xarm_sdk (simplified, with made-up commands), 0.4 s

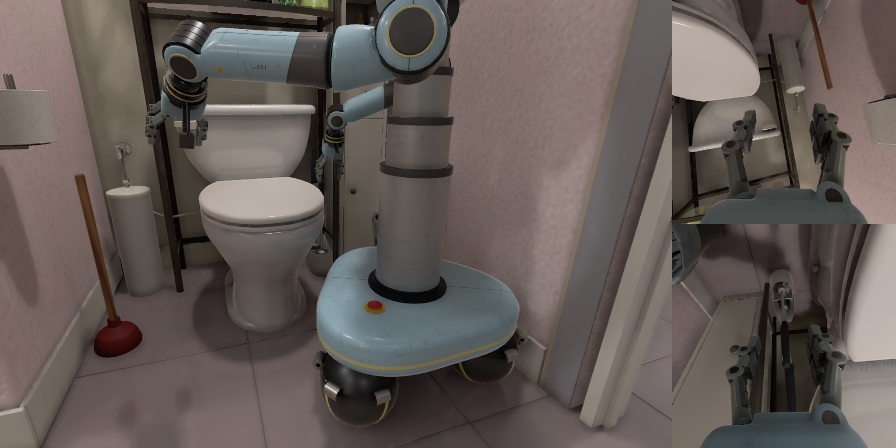R 276 -419 438, 17 -32 -93, 91 41 3, 60. L 488 153 629, 57 -56 -60, 79 58 21, 70. Camera 56 823 700, 15 -93 -33, -99 -16 0
right.set_servo_cartesian([275.7, -419.0, 438.1, 178.2, 21.3, 113.6])
right.set_gripper_position(492)
left.set_servo_cartesian([487.9, 152.7, 629.4, 161.0, 50.4, 111.2])
left.set_gripper_position(573)

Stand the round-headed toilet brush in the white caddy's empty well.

right.set_servo_cartesian([275.2, -416.8, 437.8, 178.3, 21.1, 113.6])
left.set_servo_cartesian([487.9, 152.6, 629.3, 161.0, 50.4, 111.2])
